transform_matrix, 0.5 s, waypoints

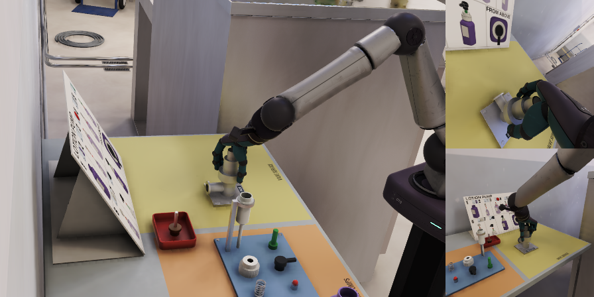R 535 -290 73, 0 1 -100, 10 -99 -1, 61, tips 15 8 124, 24 84 125, 6 84 125, -10 41 60, -22 40 54. Base. Camera 1341 668 821, -55 -68 -48, -81 57 11
matrix: 0.995 0.100 -0.002 0.535 0.100 -0.995 0.005 -0.290 -0.002 -0.005 -1.000 0.073; gripper: 0.061; thumb: 0.015 0.008 0.124; index: 0.024 0.084 0.125; middle: 0.006 0.084 0.125; ring: -0.010 0.041 0.060; little: -0.022 0.040 0.054
base: 0.000 0.000 0.000

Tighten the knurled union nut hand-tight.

matrix: 0.347 0.938 -0.008 0.535 0.938 -0.347 0.003 -0.287 0.000 -0.008 -1.000 0.072; thumb: 0.014 0.008 0.124; index: 0.024 0.085 0.125; ring: -0.010 0.041 0.064; little: -0.021 0.040 0.057
